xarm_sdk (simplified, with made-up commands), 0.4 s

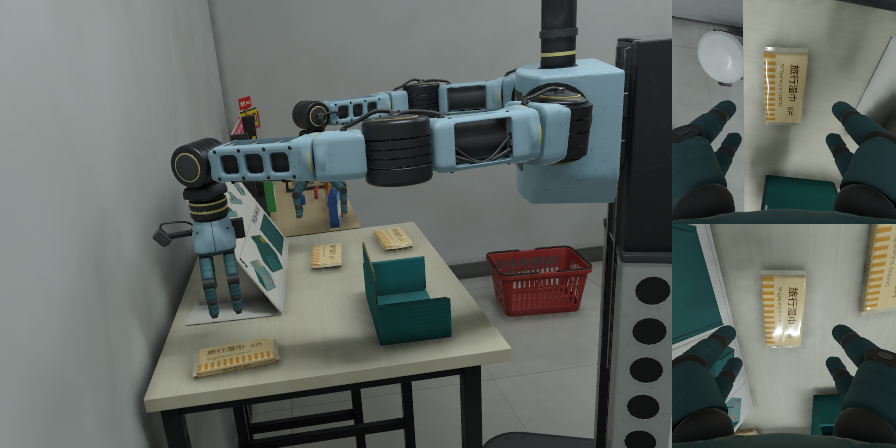R 569 -62 131, 0 0 -100, -96 -29 0, 91, tips 19 -53 131, 19 54 131, -19 53 131, -19 -53 131. L 593 402 131, 0 -1 -100, 49 -87 1, 91, tips 19 53 131, 19 -54 131, -19 -54 131, -19 53 131. Base. Camera 148 1148 507, 29 -90 -31, -96 -27 -10
right.set_servo_cartesian([568.8, -61.7, 131.5, 179.8, 0.0, -72.9])
right.set_gripper_position(691)
right.move_thumb(18.6, -53.4, 130.9)
right.move_index(18.6, 53.6, 130.8)
right.move_middle(-18.6, 53.0, 131.0)
right.move_ring(-18.6, -53.1, 130.8)
left.set_servo_cartesian([593.5, 401.5, 130.7, 179.6, 0.1, 29.1])
left.set_gripper_position(690)
left.move_thumb(18.6, 53.4, 130.9)
left.move_index(18.6, -53.6, 131.1)
left.move_middle(-18.6, -53.6, 131.0)
left.move_ring(-18.6, 53.5, 131.2)
base.move(0.0, 0.0, 0.0)

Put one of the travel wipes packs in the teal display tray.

right.set_servo_cartesian([568.6, -62.1, 110.9, 179.8, 0.0, -73.0])
right.set_gripper_position(693)
right.move_index(18.6, 53.5, 130.9)
right.move_middle(-18.6, 53.3, 130.6)
right.move_ring(-18.6, -53.0, 130.9)
left.set_servo_cartesian([592.9, 401.6, 109.3, 179.7, 0.1, 29.2])
left.set_gripper_position(689)
left.move_thumb(18.6, 52.8, 131.1)
left.move_index(18.6, -53.5, 131.2)
left.move_middle(-18.6, -53.5, 131.1)
left.move_ring(-18.6, 53.0, 131.2)
base.move(0.1, -0.1, 0.0)
